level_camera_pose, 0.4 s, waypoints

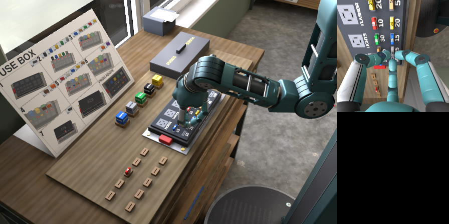R 55 677 632, -1 100 -1, 49 0 -87, 10, tips 0 -14 152, 12 7 152, -11 6 152. Base. Camera 756, -1 71 70, 100 1 0
R514669408499600499549500413010t500500500i500500500m500500500 B500500500

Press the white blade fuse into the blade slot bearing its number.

R513669409500600500523500403004t500498501i495497501m505498500
